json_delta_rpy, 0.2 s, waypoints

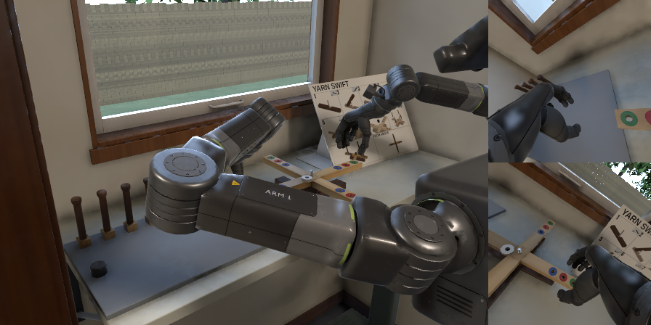R 519 -147 1014, -1 14 -99, 100 8 0, 55, tips 15 12 124, 21 82 126, 4 83 125, -12 83 122, -27 85 109. L 512 265 981, 0 0 -100, -86 -52 0, 45, tips 15 -18 124, 24 -77 125, 6 -78 125, -10 -40 66, -21 -39 60. Base. Camera -246 672 1406, 79 -48 -37, -52 -85 -1

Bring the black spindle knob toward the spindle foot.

{"right": {"position": {"x": 16.2, "y": 34.4, "z": -34.8}, "rotation": {"roll": 1.1, "pitch": 0.0, "yaw": 0.0}, "grip": 0.58, "thumb": {"thumb_x": 0.5, "thumb_y": -1.2, "thumb_z": -0.2}, "index": {"index_x": 0.0, "index_y": 0.4, "index_z": 0.0}, "middle": {"middle_x": 0.0, "middle_y": -0.2, "middle_z": 0.0}, "ring": {"ring_x": 0.0, "ring_y": -0.2, "ring_z": 0.0}, "little": {"little_x": 0.0, "little_y": 0.1, "little_z": 0.0}}, "left": {"position": {"x": -8.5, "y": 109.6, "z": -11.0}, "rotation": {"roll": 0.1, "pitch": -0.2, "yaw": 2.8}, "grip": 0.46, "thumb": {"thumb_x": -0.6, "thumb_y": 1.0, "thumb_z": 0.3}, "index": {"index_x": -0.3, "index_y": 0.7, "index_z": 0.7}, "middle": {"middle_x": 0.0, "middle_y": 1.4, "middle_z": 0.7}, "ring": {"ring_x": 0.0, "ring_y": 0.0, "ring_z": 0.5}, "little": {"little_x": -0.1, "little_y": -0.3, "little_z": 0.5}}, "base": {"forward": 0.1, "left": -0.3, "turn_left": 0.0}}
